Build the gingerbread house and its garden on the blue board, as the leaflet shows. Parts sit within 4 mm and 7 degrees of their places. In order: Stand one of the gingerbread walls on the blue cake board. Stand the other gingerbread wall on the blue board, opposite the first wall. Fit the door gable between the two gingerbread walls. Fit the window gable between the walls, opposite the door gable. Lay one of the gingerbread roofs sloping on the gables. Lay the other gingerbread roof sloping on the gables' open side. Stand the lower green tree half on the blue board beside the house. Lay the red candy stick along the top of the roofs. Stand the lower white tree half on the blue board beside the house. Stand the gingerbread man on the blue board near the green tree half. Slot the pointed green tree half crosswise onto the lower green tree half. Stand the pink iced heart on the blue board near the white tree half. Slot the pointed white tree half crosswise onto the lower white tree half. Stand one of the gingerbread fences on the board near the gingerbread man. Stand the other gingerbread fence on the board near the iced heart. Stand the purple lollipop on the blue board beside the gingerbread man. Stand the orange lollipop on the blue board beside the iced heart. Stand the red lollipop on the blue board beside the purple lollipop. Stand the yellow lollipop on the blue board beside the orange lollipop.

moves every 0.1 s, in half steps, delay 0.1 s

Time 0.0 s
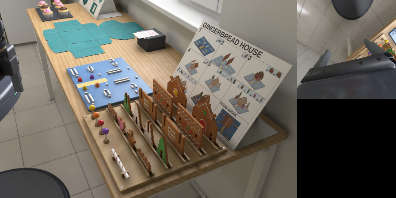C535 R418597388500600500507500600110e364490431

hold
B505499500
B517498500
B533496500
B546494500
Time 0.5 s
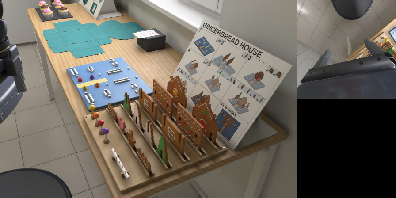C535 R422596387500600500507500600110e367490431

B550493500
B548494500
B538495500
B523497500
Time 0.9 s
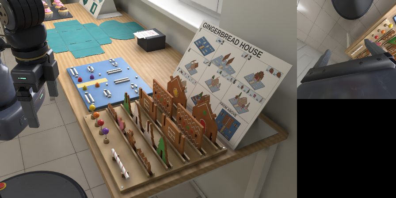C535 R444597382500600500507500600110e387490426

hold
hold
hold
hold
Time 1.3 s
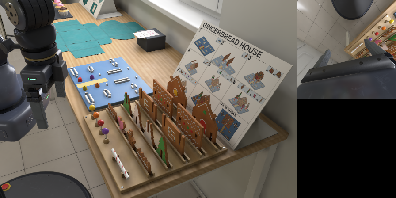C535 R446597382500600500507500600110e392490425

hold
hold
hold
R511506504500508500460
R526512512500516500460
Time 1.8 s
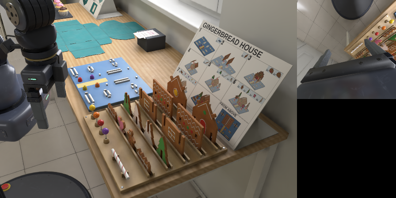C535 R447597382500600500507500600110e393490425

R550518521500524500460
R570522529500530500460
R585526534500534500460
R591528538502534499460
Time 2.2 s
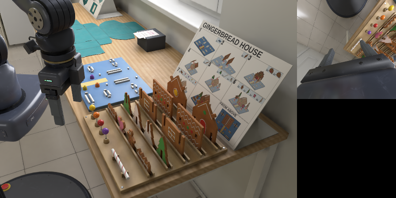C535 R457600386499600500524500597080e400491422

R595530539502534499460
R595532539499534498460
R595532539499534498500
R595534539502534499500
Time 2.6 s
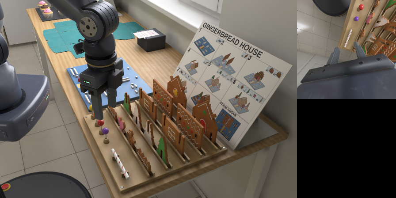C535 R477607395499600500548501587044e416495419

R594534538502534499500
R594534538500534497500
R592532539500532497500
R591532538502534499500
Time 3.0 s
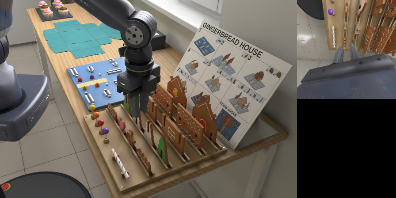C535 R498615403499600500569501572022e433504419

R585532534500534500500
R570530529500532500500
R548526519500526497500
R528522510500520497500
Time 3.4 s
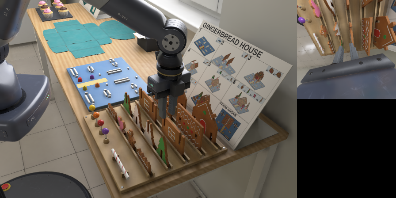C535 R517622411498600500585501553022e448515421

R512518505
R504516502
hold
hold
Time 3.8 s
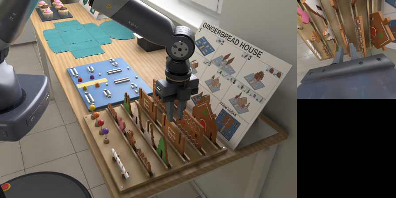C535 R521627413499600500589501545022e452519422

hold
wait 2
R496498498
hold
R496496498500502500500
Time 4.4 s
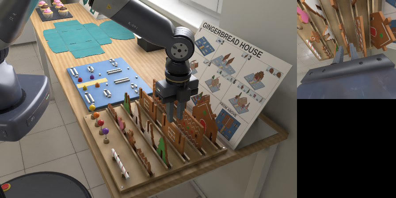C535 R521627413499600500589500545022e452519422

hold
R497498500
R497502500
R497510500
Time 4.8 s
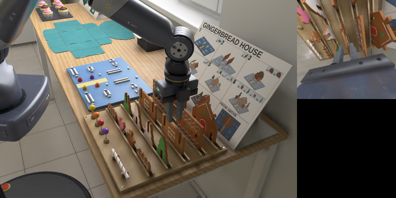C535 R520627413499600500590501544022e452519422

R496522501
R497536500
R497546500
R500542500
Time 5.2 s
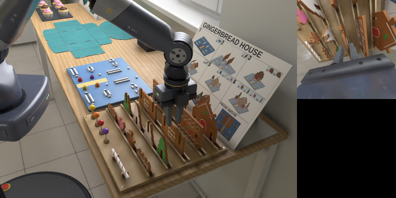C535 R520632413499600500590501544022e454521422

R498534501500500500492
R497524500
R497516500
R499506498
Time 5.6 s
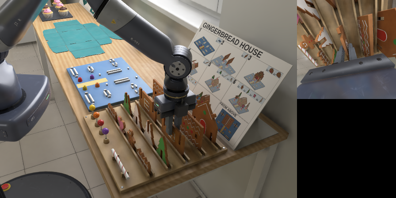C535 R520640413499600500590501544014e457525421

hold
hold
R497498500500500500493
hold
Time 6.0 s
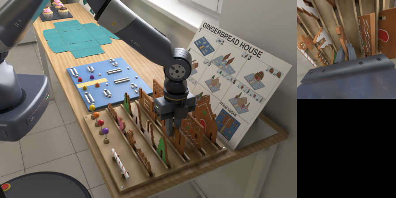C535 R520641413499600500590501544012e457526421

hold
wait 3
R499488498
R499476498
R499454498
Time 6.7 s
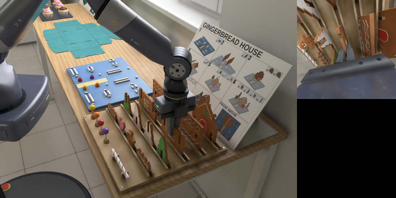C535 R520640413499600500590501544006e457525421

R497436500
R498426501
R497422503500498500500
R494422511500492500500
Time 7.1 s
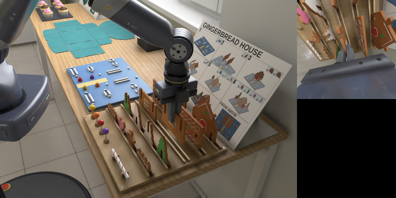C535 R520626413499600500590501544006e452519422

R486424523500484500500
R473432548500476500500
R462438570500470500500
R457448585500466500500
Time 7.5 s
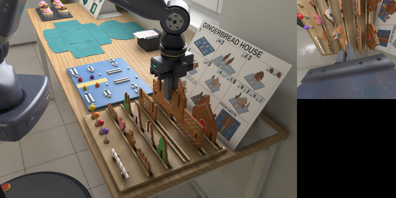C535 R516610421500600500582500557006e444511425

R454460590501466502500
R452472592501466502500
R452480592500466500500
R452486594500466500500
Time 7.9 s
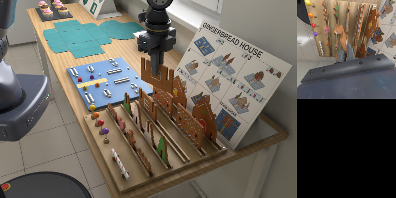C535 R507603440499600500565501576006e434503434

R452494594501466502500
R452502592501466502500
R452508592503466500500
R454514590502466499500
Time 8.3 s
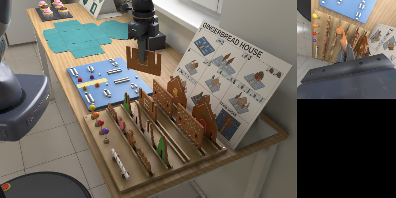C535 R496602461499600499543501590006e427500441

R454520590500466500500
R454526593501466502500
R452532592501466502500
R454534590502466499500
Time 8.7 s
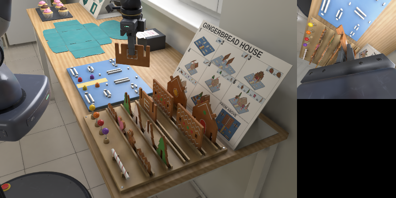C535 R486607482499600499518501598006e424500449

R452536592502466499500
R454536593501466502500
R455536592501466502500
R454536590501466502500
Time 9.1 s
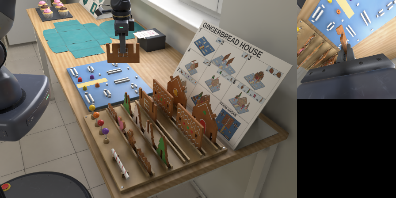C535 R476616502499600499492501600006e424503460

R454536590503466500500
R457538582502466499500
R464538568502466499500
R474534549501472502500
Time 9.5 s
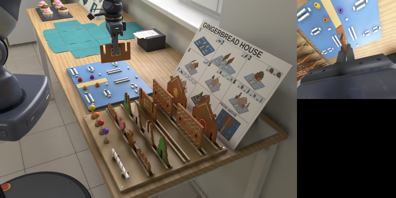C535 R467624521500600499467501594006e424509472

R485528529501482502500
R492516512500490500500
hold
hold
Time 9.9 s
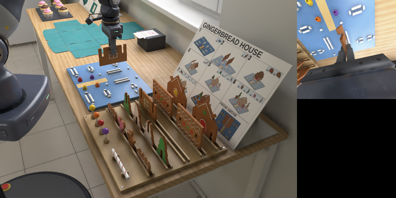C535 R464629527499600499455501589006e424513479

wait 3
R500498497
R502498496
hold
hold
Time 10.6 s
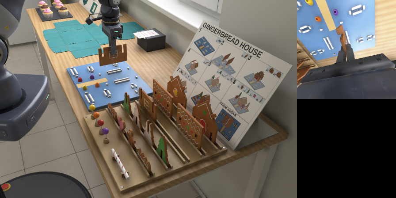C535 R464629527499600499455500589006e424513478

hold
R499512498
R497524497
R497530497
R499528498503500500500
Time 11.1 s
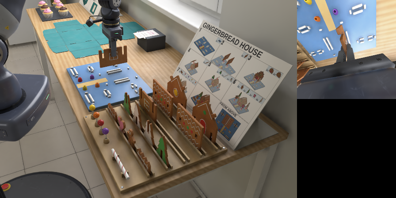C535 R464632526499600499455500589006e425514479

R499524498
R497518497500500500500
R499514498
R500512500
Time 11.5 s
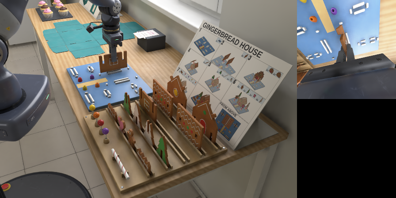C535 R464638526499600500455500589006e427517481

R500510497
R499508498500500500507
R499504498
hold
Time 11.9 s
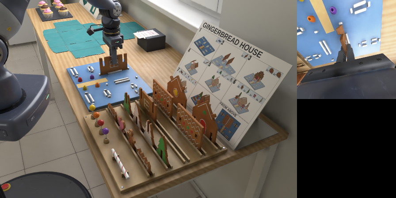C535 R464640526499600500455500589010e428518482

hold
hold
hold
hold
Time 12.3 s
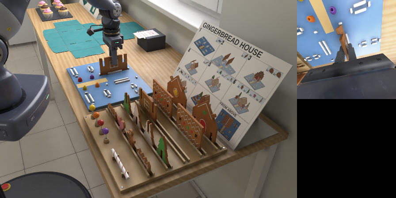C535 R464641526499600500455500589013e428518482

R499486498
R499470498
R499448498
R499434496500502500500
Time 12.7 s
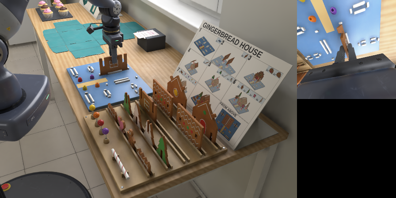C535 R464638526499600500455500589013e427517481

R504434489500508500500
R509448479500516500508
R517458464500526500500
R524466448500534500500
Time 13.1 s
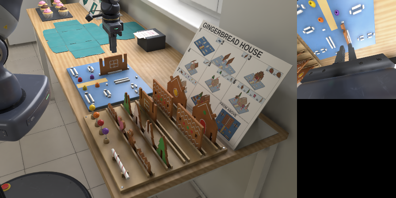C535 R465625524499600500461500592013e423510475

R529478435500538500500
R532484430500538500500
R532490430500536500500
R533496431500538500500
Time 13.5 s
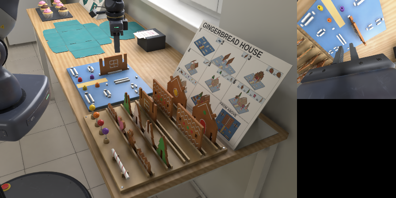C535 R471619512499600500487500599021e424506467

R533500431499538498500
R532504430497536500500
R532506430500536500500
R533508431500538500500
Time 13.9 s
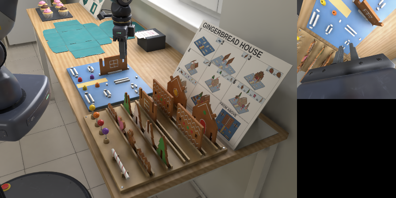C535 R478619497499600500516500599021e426504460

R530510431500538500500
R532512430499536498500
R532512430499536498500
R532514430500538500500
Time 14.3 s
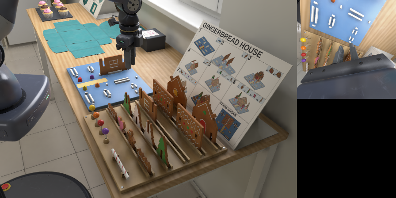C535 R486622482500600500543500590021e431505454

R532514430500538500500
R532512430500538500500
R530512431499536498500
R530514431499536498500
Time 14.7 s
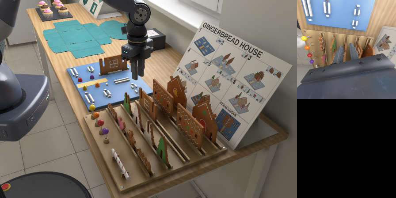C535 R493625467499600501567500574021e436506448

R528512438500536500500
R525508446500536500500
R517508461498530501500
R509506477499522498500
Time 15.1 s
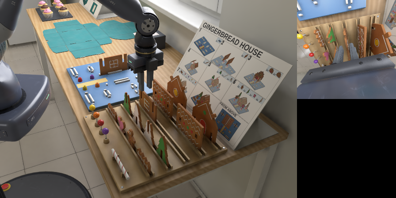C535 R500628454499600500585500553021e441509442

R502502490499510498500
hold
R500498500500500500500
hold
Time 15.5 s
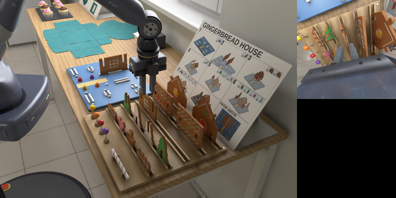C535 R501629451499600500589501545021e442510441

R499502498
R497516500
R499532498
R499542498
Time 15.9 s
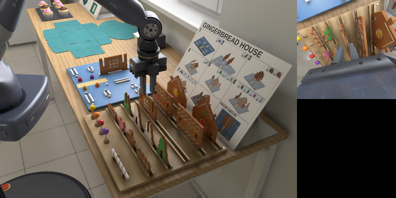C535 R501630451499600500590501544021e443510441

R499546498500500500492
R497536500
R499524498
R499510498
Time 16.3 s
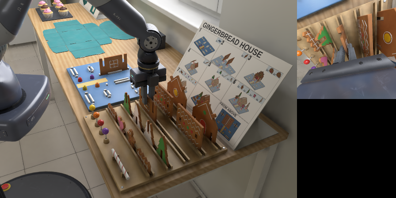C535 R501639451499600500590501545013e448515442

hold
hold
R499498498500500500493
hold
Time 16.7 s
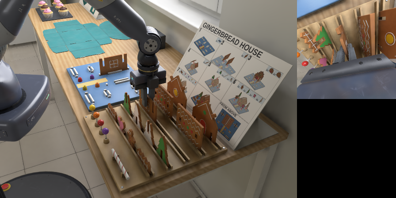C535 R501641451499600500590501545013e449516442

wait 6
R497498500
hold
hold
hold
R497490500
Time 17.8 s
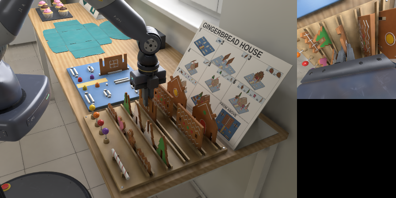C535 R501641451499600500590501545006e449516442

R497476500
R499454498
R500432500
R495424504502492499500
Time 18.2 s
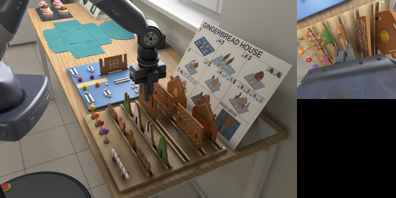C535 R501634451499600500590501545006e446513441

R491426514500484500500
R485432526500474500500
R482438537500466500500
R476444542500462500500
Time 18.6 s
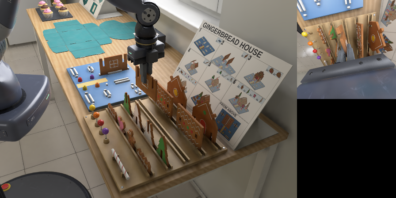C535 R499618455500600500582500557006e436506441

R474452546500462500500
R474460549500462500500
R474466549501464502500
R474474549501464502500
